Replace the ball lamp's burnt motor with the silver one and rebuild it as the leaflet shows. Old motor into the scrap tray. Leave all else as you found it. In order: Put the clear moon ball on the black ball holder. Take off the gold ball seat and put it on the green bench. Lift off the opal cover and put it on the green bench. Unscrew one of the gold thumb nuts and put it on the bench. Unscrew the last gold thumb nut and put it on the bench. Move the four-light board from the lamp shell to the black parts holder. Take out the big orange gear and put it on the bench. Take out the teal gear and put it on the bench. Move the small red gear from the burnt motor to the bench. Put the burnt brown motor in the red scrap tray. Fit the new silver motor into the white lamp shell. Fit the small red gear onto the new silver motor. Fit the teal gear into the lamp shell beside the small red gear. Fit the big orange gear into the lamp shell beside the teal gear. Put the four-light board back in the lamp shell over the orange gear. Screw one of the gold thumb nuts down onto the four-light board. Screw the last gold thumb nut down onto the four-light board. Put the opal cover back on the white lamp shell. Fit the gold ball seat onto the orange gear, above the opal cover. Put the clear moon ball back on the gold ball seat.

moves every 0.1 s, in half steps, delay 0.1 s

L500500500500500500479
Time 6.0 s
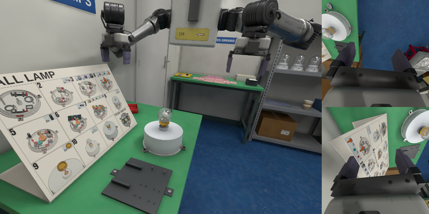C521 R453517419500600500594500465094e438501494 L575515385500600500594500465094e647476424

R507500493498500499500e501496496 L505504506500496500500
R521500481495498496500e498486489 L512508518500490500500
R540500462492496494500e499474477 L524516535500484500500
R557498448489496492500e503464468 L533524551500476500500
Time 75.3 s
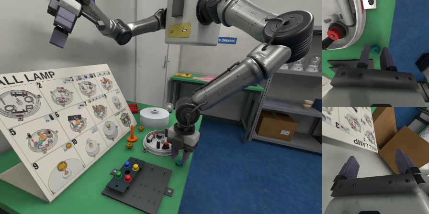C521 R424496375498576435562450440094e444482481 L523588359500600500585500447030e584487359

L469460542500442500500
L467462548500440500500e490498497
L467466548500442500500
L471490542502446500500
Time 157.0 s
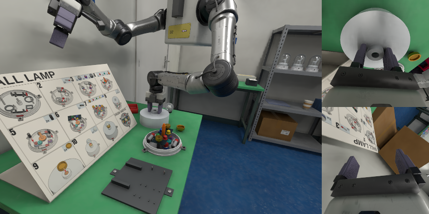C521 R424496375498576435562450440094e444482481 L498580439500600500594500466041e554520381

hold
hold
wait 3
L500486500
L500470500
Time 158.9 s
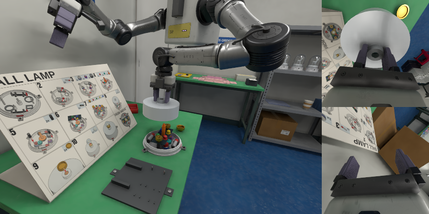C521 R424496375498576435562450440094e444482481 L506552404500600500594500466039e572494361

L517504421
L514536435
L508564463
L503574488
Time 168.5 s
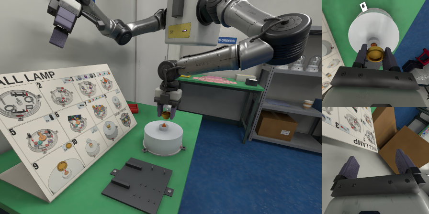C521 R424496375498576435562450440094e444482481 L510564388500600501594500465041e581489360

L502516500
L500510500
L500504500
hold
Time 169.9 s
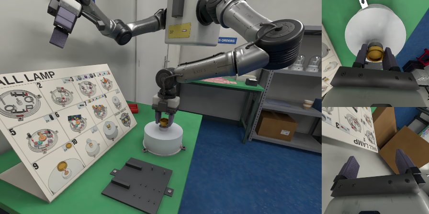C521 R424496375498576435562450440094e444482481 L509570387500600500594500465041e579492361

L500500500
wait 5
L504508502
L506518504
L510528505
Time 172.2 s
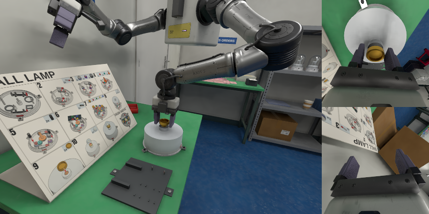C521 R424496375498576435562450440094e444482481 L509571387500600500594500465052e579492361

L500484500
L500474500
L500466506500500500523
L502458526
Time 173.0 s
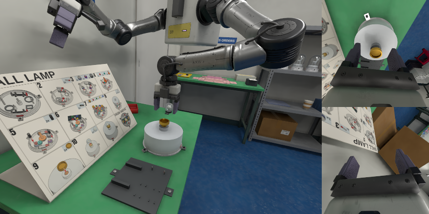C521 R424496375498576435562450440094e444482481 L510560399500600500594500465074e579491360

L514522599e472552526
L514522597e470554530
L512520597e470560536
L513520601e471566544
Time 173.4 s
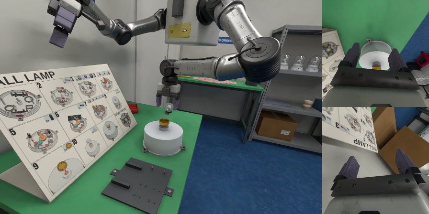C521 R424496375498576435562450440094e444482481 L513565420500600500594500465075e574502366

L512520599e471566550
L512520599e471564554
L512520597e472562560
L514522597e474562564
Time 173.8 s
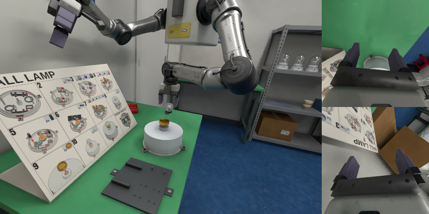C521 R424496375498576435562450440094e444482481 L516569442500600500594500465075e567516376

L514522599e476558568
L512520599e477556574
L512518595e479550576
L511516583e484540565
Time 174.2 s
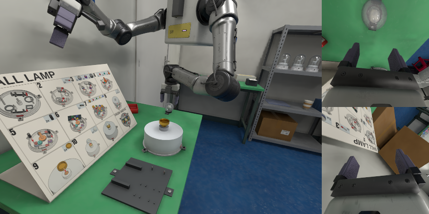C521 R424496375498576435562450440094e444482481 L518573463500600500594500465075e562529391

L508514566e487530553
L505510542
L504504524
L503502510
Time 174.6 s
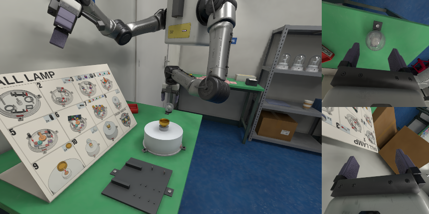C521 R424496375498576435562450440094e444482481 L520576475500600500594500465075e559536403

hold
L500500500
L500500500
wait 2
L500512500
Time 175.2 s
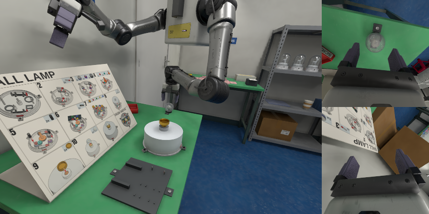C521 R424496375498576435562450440094e444482481 L520576476500600500594500465075e559537405

L500528500
L500544500
L500554500
L500548500e504500500
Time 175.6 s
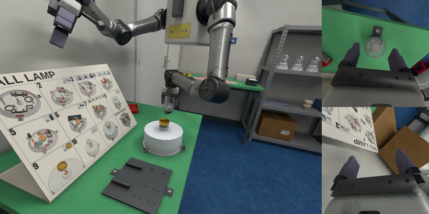C521 R424496375498576435562450440094e444482481 L520583476500600500594500465075e560537405

L500536500e500498498
L500520498
L500510500500500500481
L502506500
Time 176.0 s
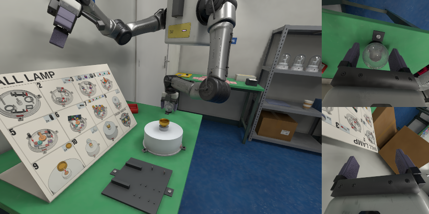C521 R424496375498576435562450440094e444482481 L520590476500600500594500465075e560537405

hold
hold
L500500500
hold
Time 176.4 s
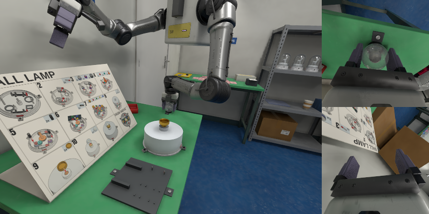C521 R424496375498576435562450440094e444482481 L520590476500600500594500465060e561537405

hold
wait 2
L500486500
L500472498
L497456482
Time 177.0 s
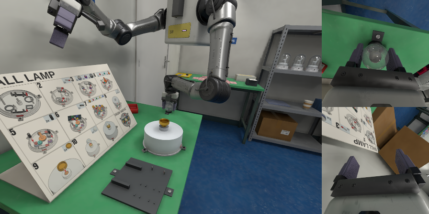C521 R424496375498576435562450440094e444482481 L520588476500600500594500465058e561537405

L493446460
L490450431e504468438
L488460405e511454419
L485466393e519446415
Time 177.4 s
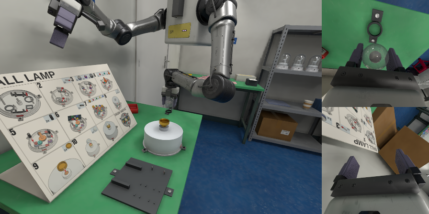C521 R424496375498576435562450440094e444482481 L519578465500600500594500465058e561533398

L487466395e523440418
L485466397e525436422
L485466393e527432428
L485466393e530428432
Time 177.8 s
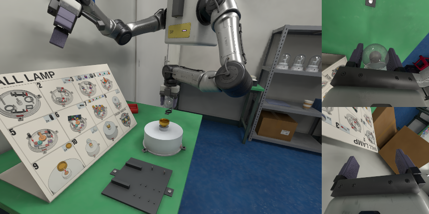C521 R424496375498576435562450440094e444482481 L516571443500600500594500465058e566521381

L487466395e530428440
L487466395e531426446
L485466395
L485466393
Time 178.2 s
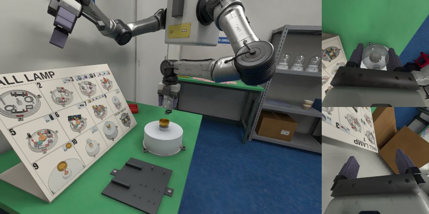C521 R424496375498576435562450440094e444482481 L513564420500600500594500465058e572505367

L485466395
L487466395
L487470399
L489492421
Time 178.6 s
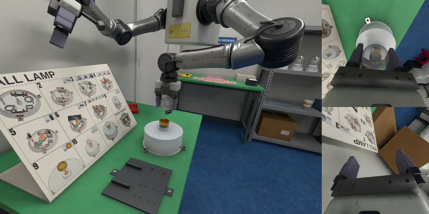C521 R424496375498576435562450440094e444482481 L510556397500600500594500465058e579491360

L493516448
L496524476
L499516492
L500508500
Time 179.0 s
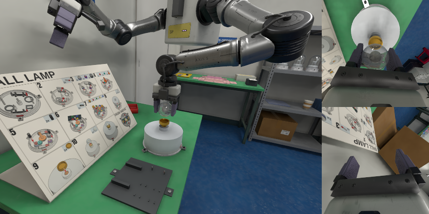C521 R424496375498576435562450440094e444482481 L509559387500600500594500465058e581487359

L500504502
L500502500
hold
hold
hold
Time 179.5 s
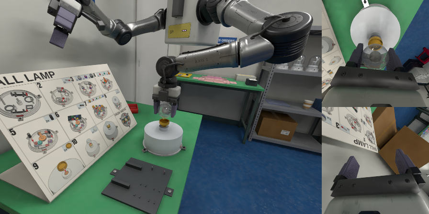C521 R424496375498576435562450440094e444482481 L509560387500600500594500465058e581487359

L500514500
L500530500
L500530502
L500518502500500502515
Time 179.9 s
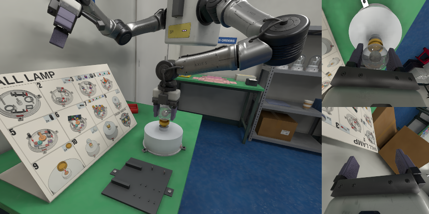C521 R424496375498576435562450440094e444482481 L509564387500600500594500465058e580489360

hold
hold
hold
hold
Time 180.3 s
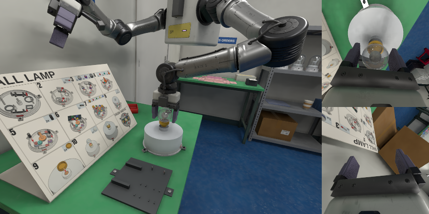C521 R424496375498576435562450440094e444482481 L509565387499600500594500465073e580490360

hold
hold
hold
L500486500
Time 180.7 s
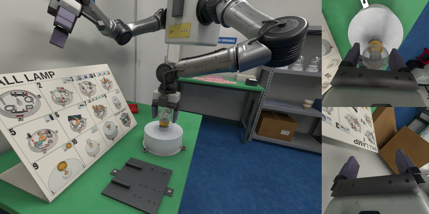C521 R424496375498576435562450440094e444482481 L509565387499600500594500465073e580490360

L500466500500500500521
L500442498
L500426502e505462486
L503414510
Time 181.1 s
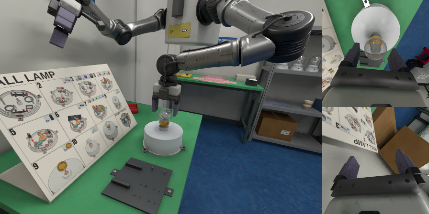C521 R424496375498576435562450440094e444482481 L509556387499600500594500465073e581487359

L505412520
L512428537
L517450553
L515470549
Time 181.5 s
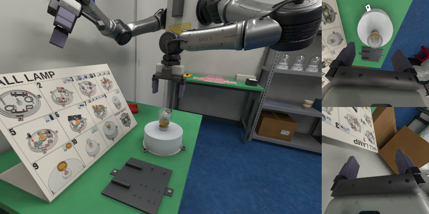C521 R424496375498576435562450440094e444482481 L511539393499600500594501465094e583480357

L510480533
L503490516
hold
hold
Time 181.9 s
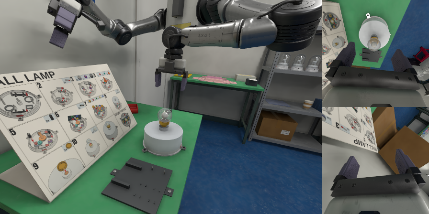C521 R424496375498576435562450440094e444482481 L512536399499600500594500465094e582480356

hold
hold
hold
hold
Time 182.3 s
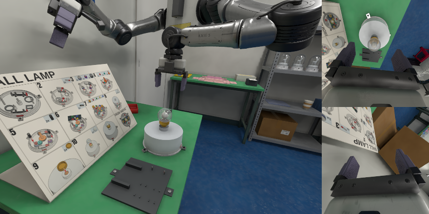C521 R424496375498576435562450440094e444482481 L512536399499600500594500465094e582480357

hold
hold
hold
hold
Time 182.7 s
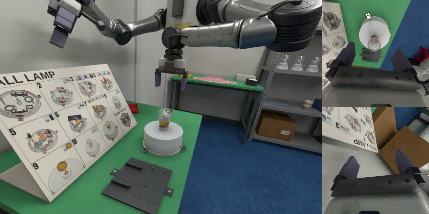C521 R424496375498576435562450440094e444482481 L512536399499600500594500465094e582480357

done
